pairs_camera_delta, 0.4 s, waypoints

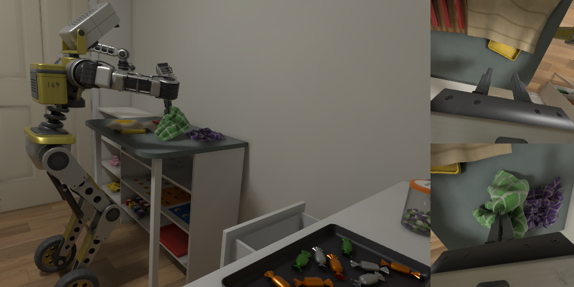R -242 -174 1530, 8 93 35, 76 -29 58, 4. L -562 -331 1797, -7 97 23, -75 10 -65, 40. Base. Camera 1142, 7 -97 -23

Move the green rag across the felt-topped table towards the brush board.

R: position x=+19 y=-88 z=+121 rotation rx=+7.5 ry=+2.7 rz=-8.8 grip=-3 | base forward=+0 left=+0 turn_left=+0.0
